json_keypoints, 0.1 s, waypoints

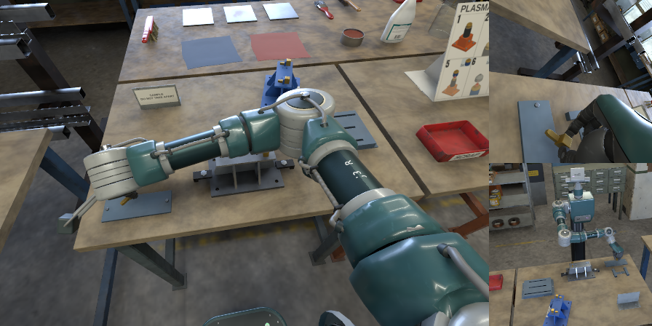R 445 218 56, 12 -11 -99, 70 71 1, 4, tips 15 33 124, 16 57 125, 7 45 63, -10 42 56, -22 42 51. Base. Head -10 54. Camera 126 -13 554, 58 -10 -81, -17 -99 0
{"arm": {"points": [430.8, 231.4, 174.0, 437.1, 210.1, 55.5, 453.7, 226.8, 55.7], "thumb": [15.2, 32.6, 123.8], "index": [16.0, 57.2, 125.2], "middle": [6.7, 45.0, 62.7], "ring": [-10.1, 42.3, 56.2], "little": [-21.9, 41.7, 50.7]}, "base": [0.0, 0.0, 0.000], "head": [-0.170, 0.940]}

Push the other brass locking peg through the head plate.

{"arm": {"points": [439.0, 199.3, 191.3, 439.6, 177.6, 72.8, 458.0, 186.3, 73.1], "thumb": [16.1, 40.0, 121.7], "index": [17.7, 49.2, 122.2], "middle": [6.7, 45.2, 62.6], "ring": [-10.2, 42.6, 55.9], "little": [-21.5, 41.9, 50.4]}, "base": [-0.3, 0.2, 0.000], "head": [-0.168, 0.940]}
